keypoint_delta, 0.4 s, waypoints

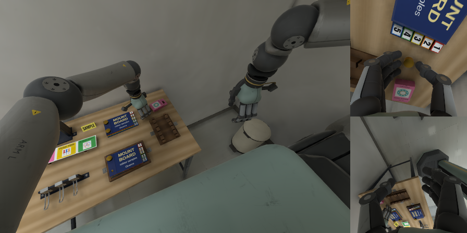R 244 427 325, 0 100 0, 20 0 -98, 60, tips 0 -39 145, 23 38 146, 0 38 146, -23 38 146. L -195 633 465, 1 100 -1, -70 2 71, 30, tips 0 24 145, 23 -23 147, 0 -24 146, -23 -24 146. Base. Head -22 55. Camera 655, 0 82 57, 100 0 0

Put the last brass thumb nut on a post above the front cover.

R500500500500501505502501496t500500500i500500500m500500500r500501500 L501506500502499497496499503t500499500i500502500m500502500r500502500 B500500500
